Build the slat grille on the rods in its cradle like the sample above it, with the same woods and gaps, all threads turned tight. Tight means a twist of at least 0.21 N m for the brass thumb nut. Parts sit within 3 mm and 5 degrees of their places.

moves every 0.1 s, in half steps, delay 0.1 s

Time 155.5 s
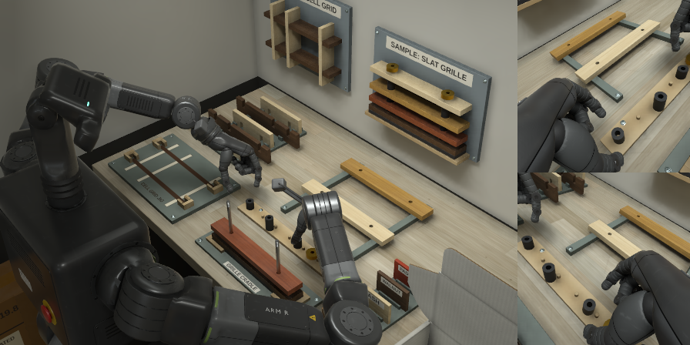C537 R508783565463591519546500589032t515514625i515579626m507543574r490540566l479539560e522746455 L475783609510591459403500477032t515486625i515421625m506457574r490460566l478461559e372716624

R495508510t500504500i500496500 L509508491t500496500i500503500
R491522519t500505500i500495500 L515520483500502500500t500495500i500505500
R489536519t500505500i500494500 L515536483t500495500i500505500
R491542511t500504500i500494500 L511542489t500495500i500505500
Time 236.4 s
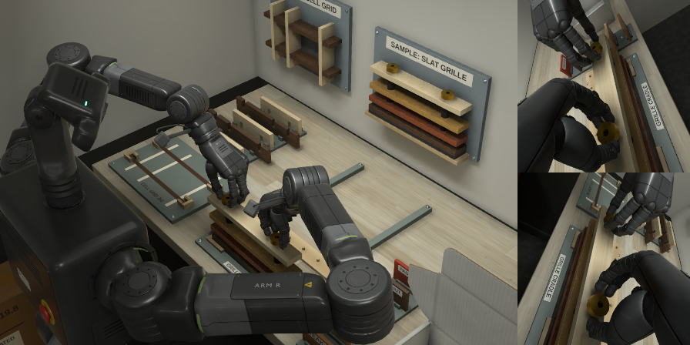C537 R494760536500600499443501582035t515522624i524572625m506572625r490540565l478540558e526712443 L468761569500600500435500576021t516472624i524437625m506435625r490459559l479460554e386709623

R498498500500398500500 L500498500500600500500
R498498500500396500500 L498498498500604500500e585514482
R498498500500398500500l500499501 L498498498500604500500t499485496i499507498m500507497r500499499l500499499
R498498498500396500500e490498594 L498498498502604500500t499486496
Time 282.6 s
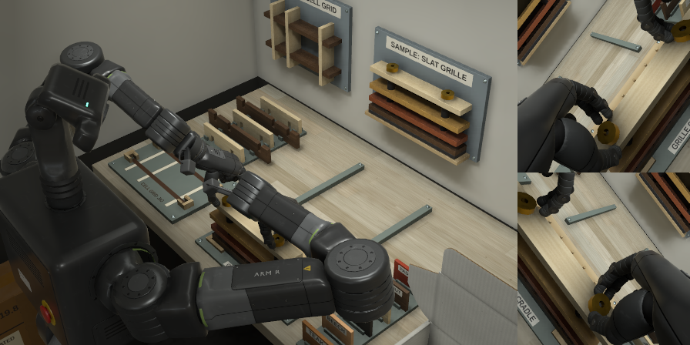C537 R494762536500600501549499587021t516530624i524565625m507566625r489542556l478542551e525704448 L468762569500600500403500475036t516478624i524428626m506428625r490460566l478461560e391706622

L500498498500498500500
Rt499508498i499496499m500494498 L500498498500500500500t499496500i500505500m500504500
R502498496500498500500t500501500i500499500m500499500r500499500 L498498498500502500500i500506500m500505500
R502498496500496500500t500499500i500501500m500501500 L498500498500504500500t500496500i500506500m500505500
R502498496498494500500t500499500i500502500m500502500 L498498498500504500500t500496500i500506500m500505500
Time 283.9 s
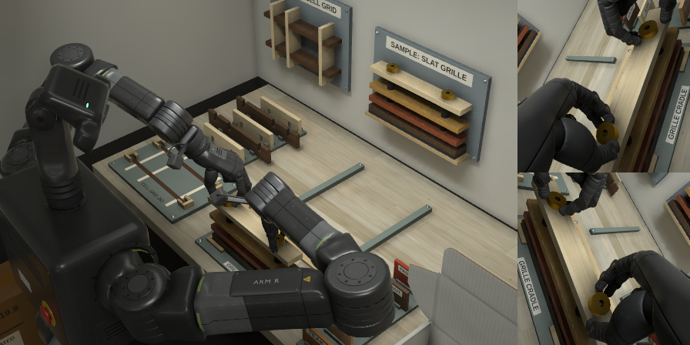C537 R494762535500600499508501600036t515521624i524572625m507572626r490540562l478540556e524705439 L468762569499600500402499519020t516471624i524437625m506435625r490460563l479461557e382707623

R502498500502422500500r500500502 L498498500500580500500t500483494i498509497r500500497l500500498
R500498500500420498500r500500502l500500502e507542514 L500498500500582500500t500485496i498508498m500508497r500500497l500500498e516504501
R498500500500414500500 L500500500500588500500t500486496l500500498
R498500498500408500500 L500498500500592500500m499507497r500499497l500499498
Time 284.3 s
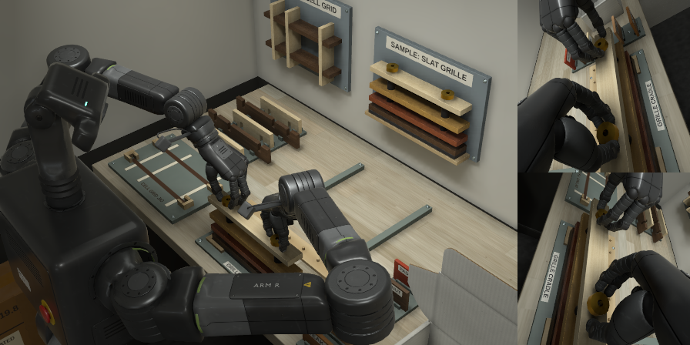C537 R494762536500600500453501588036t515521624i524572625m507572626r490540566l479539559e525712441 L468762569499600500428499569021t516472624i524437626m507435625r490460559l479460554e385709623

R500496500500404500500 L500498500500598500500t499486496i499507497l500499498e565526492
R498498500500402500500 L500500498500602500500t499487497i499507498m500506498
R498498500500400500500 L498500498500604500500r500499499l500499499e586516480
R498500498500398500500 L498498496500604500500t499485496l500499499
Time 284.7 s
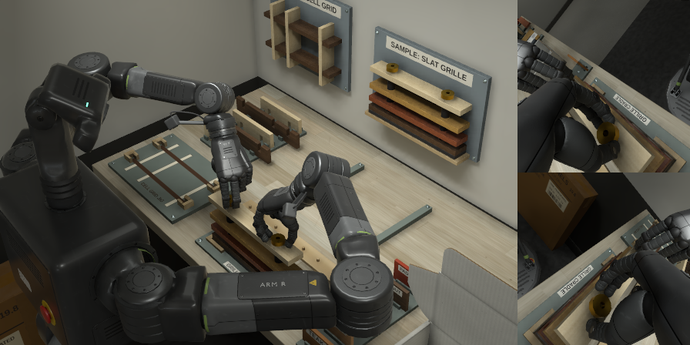C537 R495762536500600500412500547036t515521624i524572625m507572626r490540566l478539559e526716452 L468762570500600500480500598021t516472624i524438625m506436625r490459557l478459552e395713621

R498498498500398500500e490500592 L498498496500604500500e590504466
R498498498500400500500e484486589 L500498496500604500500t498486496r499499499
R500498498500400498500 L500498496502604500500t497487496i499506498m499505498
R500500496500406498500e479484575 L500500496502598500500t497488497r500499499e575488459
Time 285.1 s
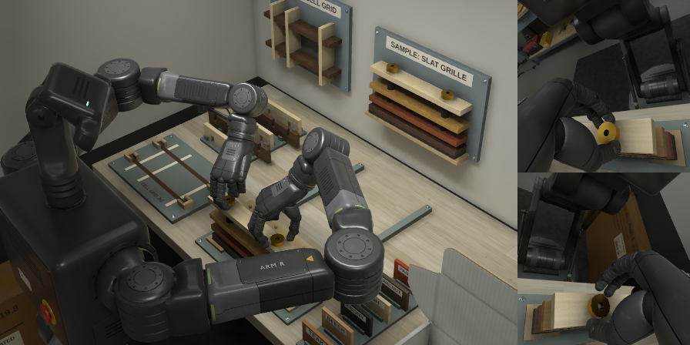C537 R494762536499600500403500476036t515521624i524572625m507572626r490540566l478539559e525716470 L468762570501600499550501586021t517472624i524437626m507435625r490458556l478459551e412714615

R500500498500440498500 L500498494502564502500t496489497m500505498
R500498498500476498500 L498498496504526502500t495488496i499507498r500499500
L498498496t495486496i499508498m500505498
R498498496 L498498496502502500500m500506498
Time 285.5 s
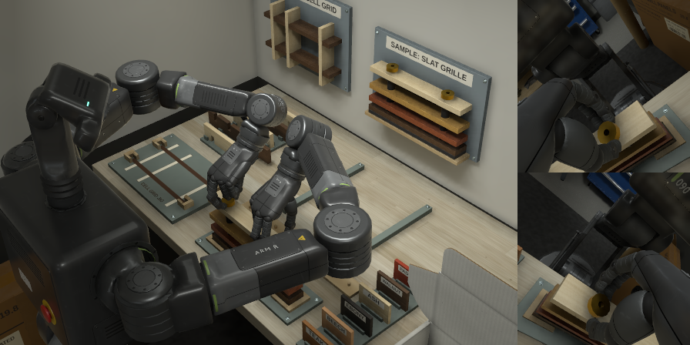C537 R495762536500600500423500436036t515521624i524572625m507572626r490540566l478539559e522714480 L468762570500600499584501555021t518472624i524437626m506436625r490457556l478458551e422712610

Lt495485495i498509497
R500498498500502500500t500502500i500498500m499496499 Lt496488497i499506498m500505498
R500498498t500508500i500493500m499494499 L500498496502500500500t499496499i500502499m500502499
R498498496500504500500t500505500i500496500m500495500 L500498496502498500500t500501500i500499500m500499500
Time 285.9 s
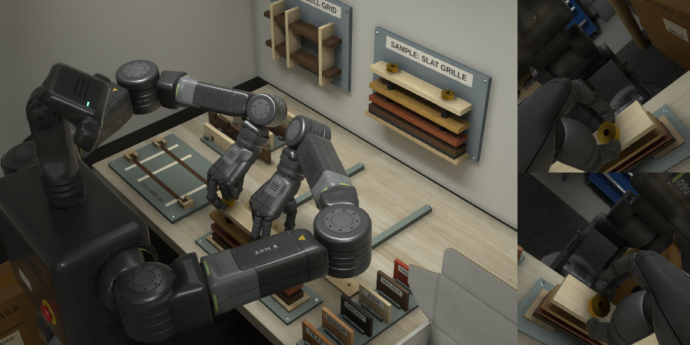C537 R495762536500600500423500436035t515521624i524572625m507571625r490540566l478539559e522714480 L468762570500600499584501555021t518472624i524437626m506436625r490457556l478458551e422712610

R498498496500506500500t500504500i500496500m500496500 L498498496502496500500t500501500i500499500m500499500
R500498498500506500500t500499500i500496500m500496500 L498498496502496500500t499502500i500498500m500498500
R500498498500508500500m500500501 L498498498502494500500t499502500i500498500m500497500
R498498498500514500500t501506499i499499500m500498499r500500499 L498498498502488500500t498505500i500493500m500494500r500501501l500501501
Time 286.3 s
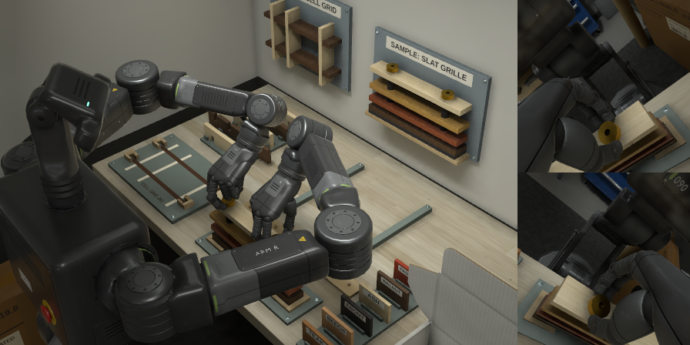C537 R495762536500600500421500439025t515526624i524566625m506566625r490540566l478539559e522714479 L468762569500600499582501557025t519474624i525435626m506434625r490457556l478458551e422712610

R500498498500528500500t501513497i499497499m500494498r500500497l501501498e505494482 L498498500502474500500t497506500i499493500r500500503
R500500498500544500500t502514496i499496498m500493497 L498500500500458500500t497504500i499495500r500501504l501502505
R498498498500568500500t502514496i499495498r500500497l501501497 L498500500500436500500t498500500r500503505l501501504e456496525
R498498498502588500500t503514496i499493498m499492497r500500497 L498498498500418500500t499499500r500502506l501502504
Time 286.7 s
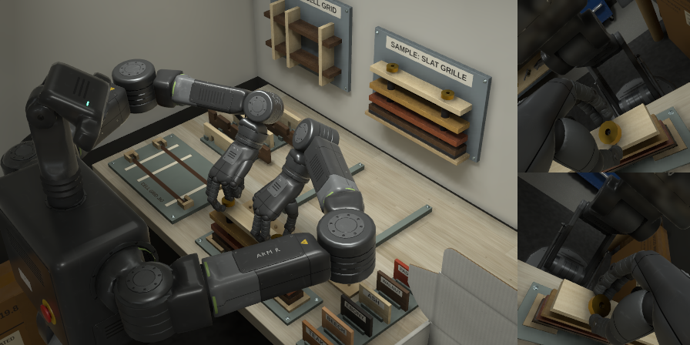C537 R495762536500600500408500460023t514528624i524565625m506566625r490540563l479540557e524714472 L468762569499600500567500574037t516480624i524427626m506428625r490458560l478460554e416713613

R498498498502598500500t503516496i499492498m499491497l500500498e516500411 L498496500502410498500r500501505l501501503
R498498498500600500500t503517495r500500497l500500498 L498496500500408498500
R498498498500602500500t503518495i499491497m500490496l500500498e504486410 L498498500500408500500i500501500r500500502l500500502e418492529
R500498498500602500500r500501497l500501498 L498496500500414500500
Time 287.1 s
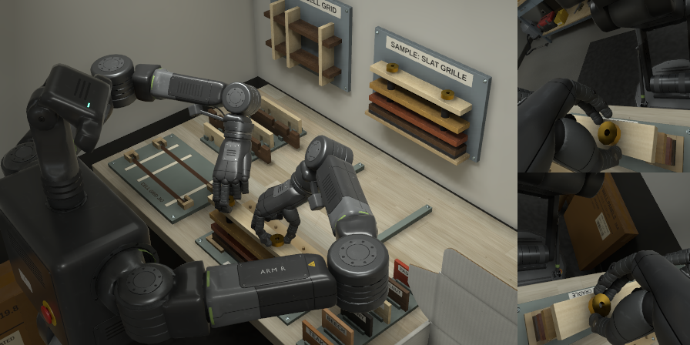C537 R495762536500600499404500528022t514529624i524565625m506566625r490540560l479540555e526713454 L468762569500600500509500600037t515479624i524427626m506428625r490460565l479462558e401712620

R500498498502600498500 L498498498500446498500
R500498498502598498500r500501498l500501498e490464433 L498498498498478498500l500499501
R500498498502590500500e489450451 L500498498e494494502
R500498498502582500500 Le500498500
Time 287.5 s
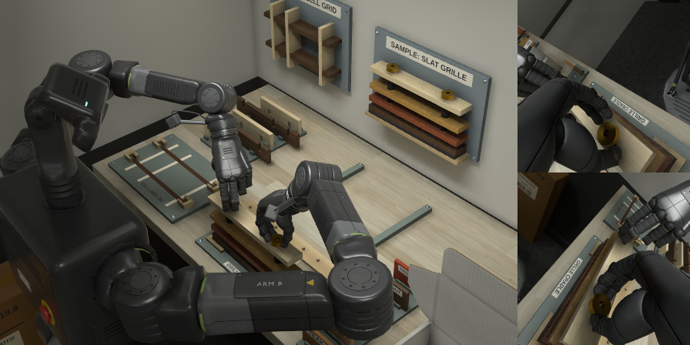C537 R494762536500600499445501584021t513529624i524565625m506566625r490541557l478541552e525706441 L468761569500600500476500597036t515479624i524428626m506428625r490460566l479461559e394710621

R500498498500578500500t505517495r500501499l500501499
R500496498500578498500e496484498
R500498498500578498500e508526507
R500498498500586498500t506517495r499501499e510538527 Le500498500
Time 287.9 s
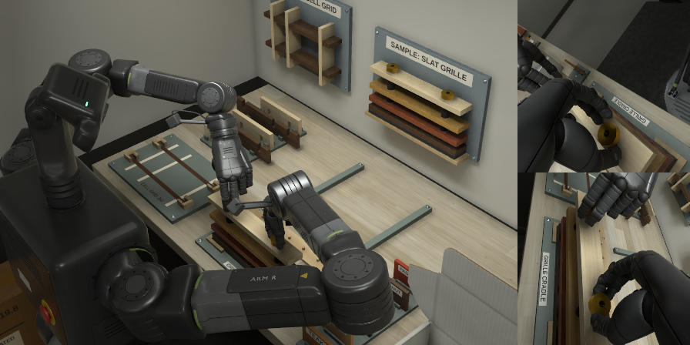C537 R494762536500600499498501600021t512529624i525565625m506566625r490542556l478542551e524704439 L468762570500600500476500597036t515479624i524428626m506428625r490460566l478461560e394710622

R500498498500592500500
R500496498502568500500
R500496498502532498500
Rt508517495i497491498
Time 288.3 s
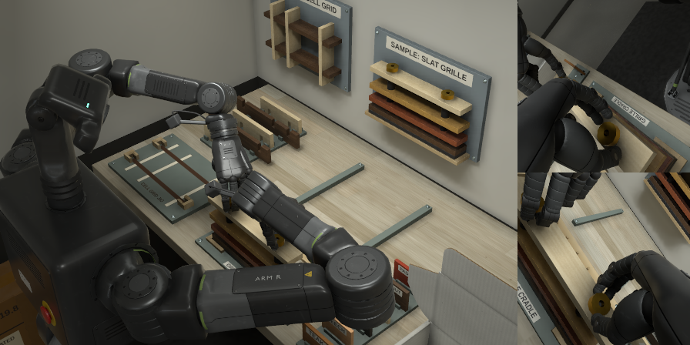C537 R494762536500600500545500589021t512529624i525564624m506566625r490543556l478542551e525706446 L468762570500600500476500597036t515479624i524428626m506428625r490460566l478461560e394710621

hold
Rt507515496i498493498m499490497 Lt500498500i500503500m500502500
R502498496498500500500t501506499i500497499m500496499 L500498498500502500500t500495500i500506500m500505500
R502498496498498500500t497500500i501500500m500501500 L500498498502504500500i500506500m500505500
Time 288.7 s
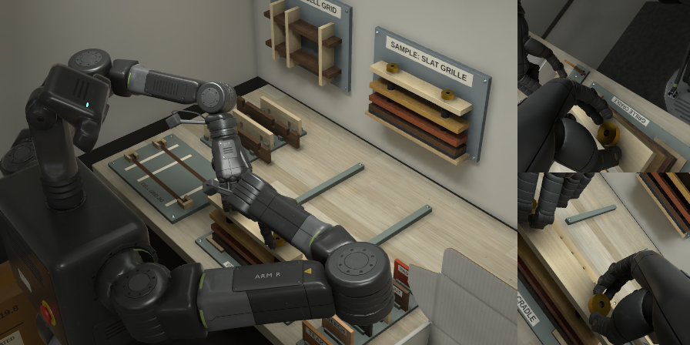C537 R494762536500600501548499588021t515529624i524564625m506566625r489543556l478542551e525706447 L468762570500600500476500597034t515478624i524430626m506429625r490460566l478461560e394710621

R502498496500496500500t497499500i500501500 L500498498502506500500t500496500i500506500m500505500
R502498496500494500500t498498500i500502500m500502500 L500498498500506500500t500496500m500505500
R500498496500492500500t498498500i500502500m500502500 L498498498500508500500t500496500i500501499m500501500
R500498498500490500500t499495500i500504500m500504500r500500501 L498498498500512500500t500494499i499504499m500502499l500500499
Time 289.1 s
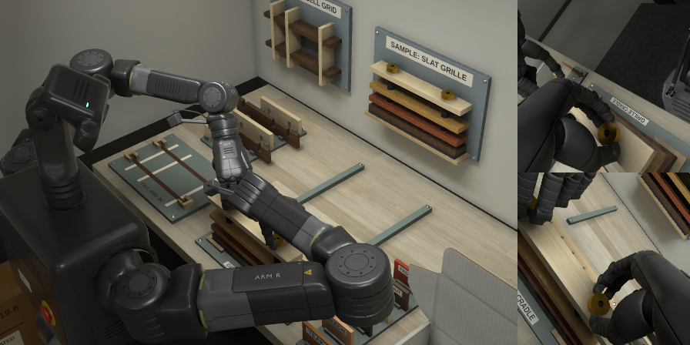C537 R494762536501600500546499589025t513527624i525566625m506568626r489543556l478542551e525706447 L468762569500600500480500598025t516474624i524435626m506434626r490460566l478461560e395710621

R498498500500478500500t501495500i499506500r500497503l500500503 L498498498500524500500t501487496i499508497m500505497r500500497l501500497
R498498500500462502500t502496500r500498506l500498504 L498498498500538500500t500486496m500506497
R498498498500444502500t503498500i499502500r500499504l501497506e496500464 L500498498500556500500t500486496i499509498m500508498r500500497l501499497
R498500496500428500500r500500503l501499503e494492468 L500498498500570500500t499485496m500508498r500500497l501500498e535504488
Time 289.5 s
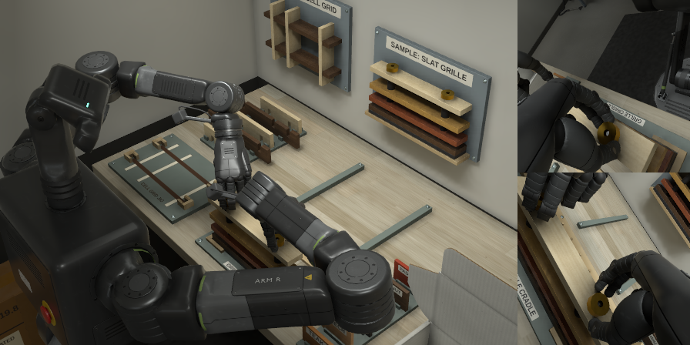C537 R494762536500600500527500596036t513522624i524573625m506572626r490540560l478541554e525707441 L468762570500600500501500600021t517472624i524437625m506435625r490460563l479461557e402712620

R500498498500420500500r500500502 L500498498500578500500t498483495i498509498r500500497l500500498
R500496498500420500500r500500502l500500502 L500498498502578502500t496481494i498510497m500508497r500500497l500500498
R498498500502420500500r500500502e503534508 L500498498502578502500t496482494r500500497l500500498
R498498500502414500500r500500502e509554523 L500498498500582500500t494483495i499509497m500506497l500499498
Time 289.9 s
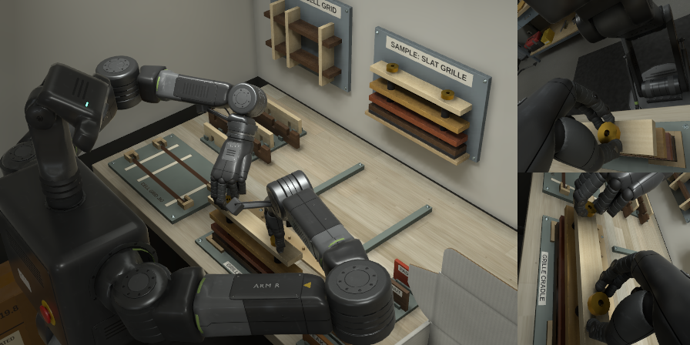C537 R495762536500600499472501596036t515521624i524572625m506572626r490540563l478540558e525709439 L468762570500600500552500585020t520472624i524437625m506437625r490460560l479460554e415713614

R498500498500416500500r500500502 L500498498500580500500t494484495r500499498l500499498e558494466
R496500498500444500500r500500502 L500498498500552500500t493484495l500499498
Rl501499501 Lm500505498r500499498
Lt491484495m500506498r499499499l500499499
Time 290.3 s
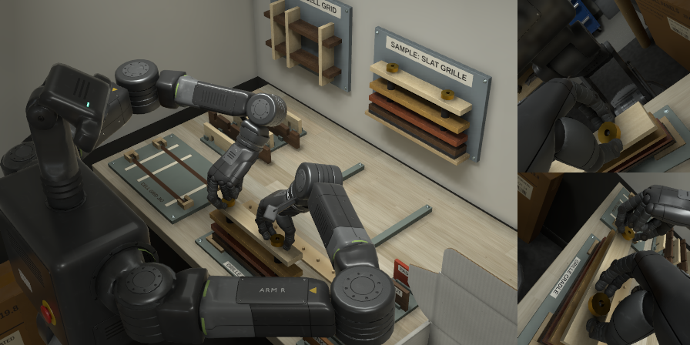C537 R495762536500600500432500573036t515521624i524572625m506572626r490540566l478540559e526714444 L468762570499600499584501555020t520472624i524437625m506437624r490459558l478459552e422712610

hold
Lr500498499
hold
R500498500 Lt490484495
hold
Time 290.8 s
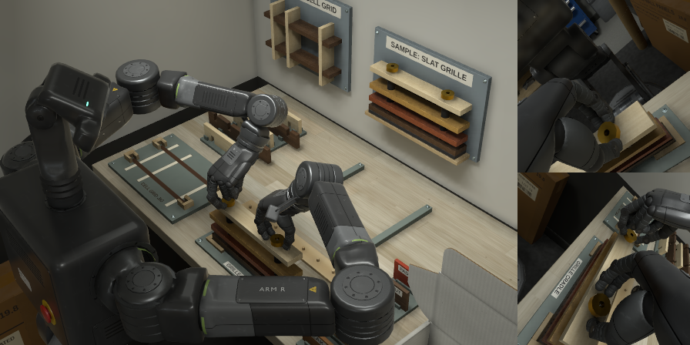C537 R495762536500600500432500573036t515521624i524572625m506572626r490540566l479539560e526714444 L468762570499600500584501555020t520472624i524437625m506437625r490457556l478458551e422712610

hold
Lt493485496i499508498m500506498
Lt495493498i500504499m500503499
L500498496502498498500t500501500i499500500m500500499
L498498496502496498500i500499500m500499500
L498498498500494500500t499501500i500498500m500498500
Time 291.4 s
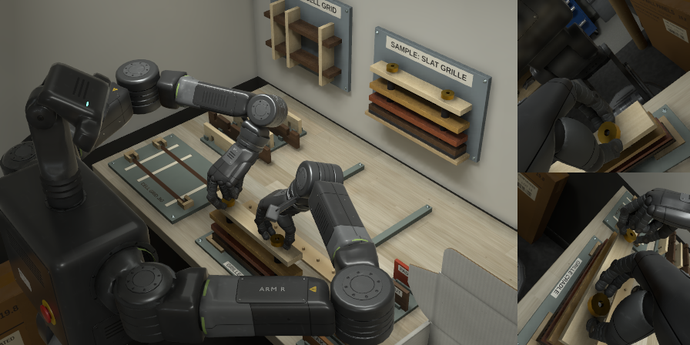C537 R495762536500600500432500573036t515521624i524572625m506572626r490540566l479539560e526714444 L468762569500600500583500556022t521473624i524436626m506436625r490457556l478458551e422712610

L500498498500492500500t499502500i500498500m500498500
L498498498500488500500t499503500i500497500m500496500
L498498500500476500500t497506500i500493500m500494501r500502503l500500502
L496498502500458500500t496505500r500502507l500501503
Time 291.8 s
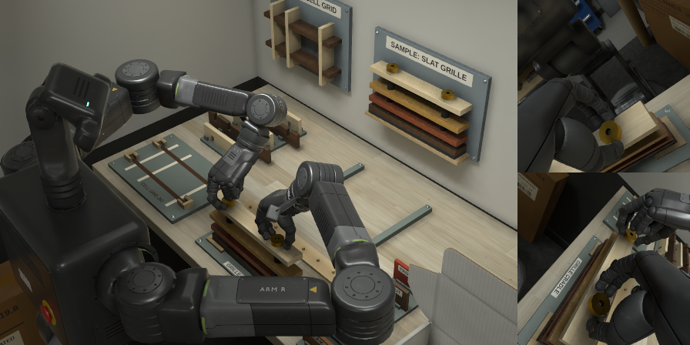C537 R495762536500600500432500573036t515521624i524572625m506572626r490540566l479539560e526714444 L469762569499600500580500560027t520475624i524433626m506433625r490457556l478458551e421712610

L496500500500436498500t496502500m500497500r500500505l501503504e454500527
L496500500500416498500r500500502l501502505
L498498502500408500500m500499500r500500502l500500503
L498496502500408500500l500500503e422494531
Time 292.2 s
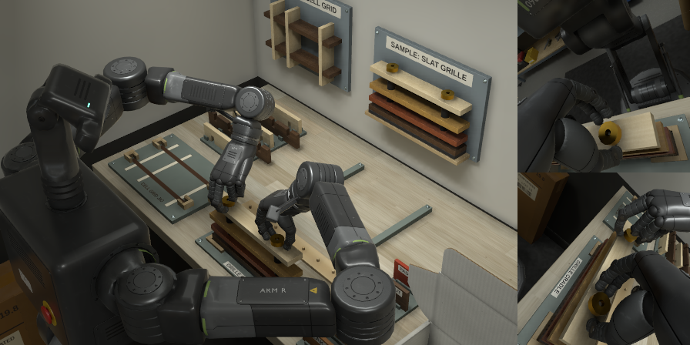C537 R495762536500600500432500573036t515521624i524572625m506572626r490540566l479539560e526715444 L468762569500600500540500592037t516479624i524427626m506428625r490459562l479461556e409713617

L498498500500406500500
L496496498500412498500r499500502
L496498498498442498500l500500501e449492513
Lr500500502
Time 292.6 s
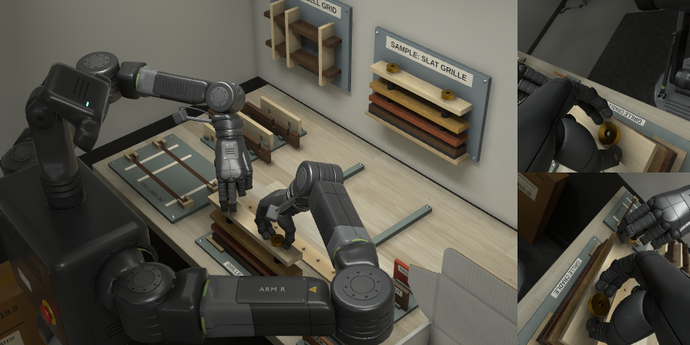C537 R495762536500600500432500573036t515521624i524572625m506572626r490540566l479539560e526714444 L468762569500600500478500598037t516479624i524427626m506428625r490459564l479461559e394711622

Lt499500500r500501501
L500498500r500501501
hold
hold
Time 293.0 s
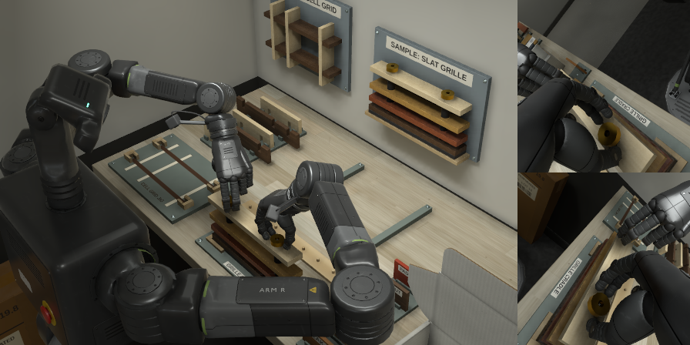C537 R495762536500600500432500573036t515521624i524572625m506572626r490540566l479539560e526715444 L468762569500600500474500597037t515479624i524427626m506428625r490460566l478461559e394711622

L496498500
L496498502502500500500
L496498502
hold
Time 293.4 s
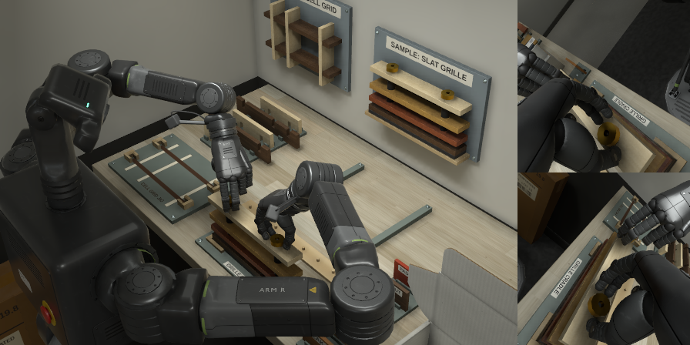C537 R495762536500600500432500573036t515521624i524572625m506572626r490540566l479539560e526715444 L468762570500600500474500597037t515479624i524427626m506428625r490460566l478461559e394710622

hold
hold
R498498500500502500500t500505500i500495500m500495500 L498498498500502500500t500494500i499507500m500505500
R498498500500504500500t500510500i500490500 L498498498500504500500t500490500
R498498498500504500500t500504500i500496500m500494499 L498498498500504500500t500495500i500507500m500505500
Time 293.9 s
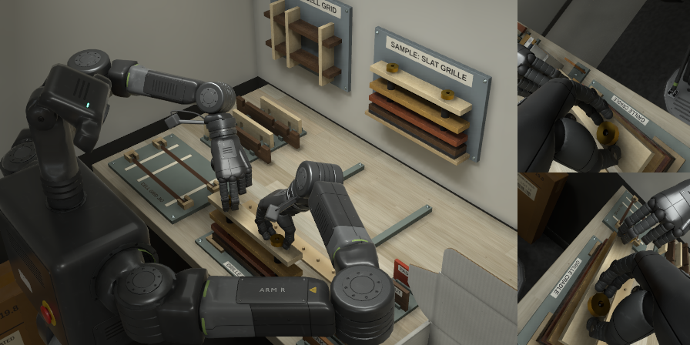C537 R495762536500600500433500574027t515526624i524568625m506568626r490540566l479539560e526715444 L468762570500600500476500597027t515474624i524432626m506431625r490460566l478461559e394710622

R498498498500504500500t500503500i500495500m500494500 L498498500500504500500t500496500i500505500m500505500
R498498498500506500500t501504499i499497499m500498499 L498498500500506500500t500496499i500504499m500503499
R498498498500506500500t502513496i499493498m500494497r500500497l500501498 L500498500500506500500t501486496i499507498m500507497r500499498l501500498
R500500498500506500500t502522493i498490497m500491496l501500497 L498498498500506500500t502477492i498511496m499511495r500500497
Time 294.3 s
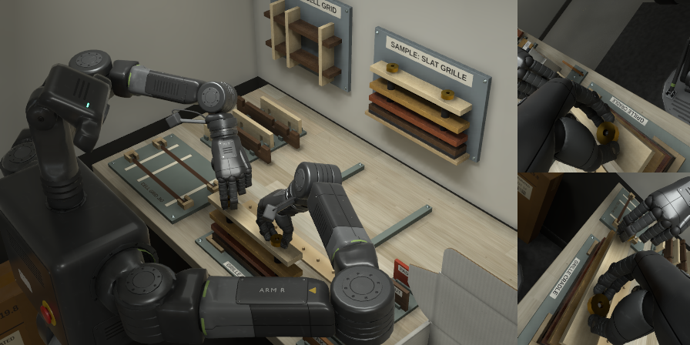C537 R494762536500600500436500577023t515528624i524566625m506566625r490540565l479539559e526714443 L468762570500600500479500598022t515471624i524436626m506433626r490460565l478461559e395711621

R500498498500510500500t502516495i499491497m500492497r500500497l501500497 L498498498500510500500t502480494i498510497r500500497l501499497
R498498498500522500500t502516495r500500497l501500498 L498498498500522500500t501485495i499508497m500509496r500500497
R498498498500534500500r500500497l501500498 L500498498500534500500m500508497r500500497l501500498
R498498498500548498500t504517495i498491498m499491497r500500497l500500498 L500498498500548500500i499507498r500500497l500500498e541504489
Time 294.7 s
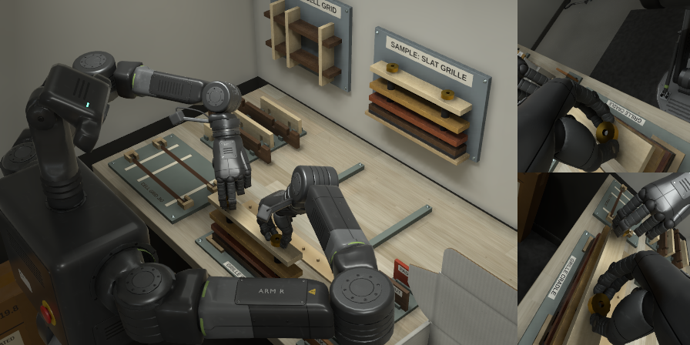C537 R494762536500600500447500585021t512529623i524565625m507566625r490540561l479539556e525713441 L468762570500600500494500600020t517471624i524437625m506434625r490460562l479460556e398712621

R498498500502554498500t506520494i498490497m499490496r500501497l500500498 L498496498500552500500t499483495m500508497r500500497l500500498
R500496500502538500500t508522493i498489497m499488496l500500498 L498496498500536500500t498481494i498509498m500508497l500500498
Rt510523492r500501497l500501498 L500498498500516500500t497479493i498510497m500509497r500499497l500499498
Rm499488495l500501498 Lt496478492l500499498
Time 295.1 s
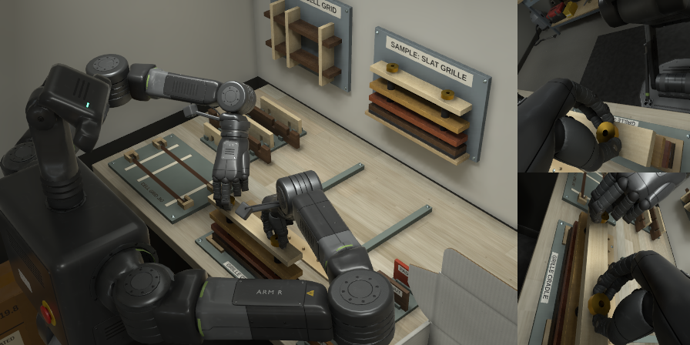C537 R495762536500600500470500596020t510530623i525564625m506566625r490541558l479540553e525711439 L468762570500600500519500598019t520470624i523437625m506435624r490460558l479460553e404713619

Rt511523492i497489496r500501498 Lt495478492i499511496
Lt494479492r500499499l500499499
Rt512523492r500502499l500501499
hold
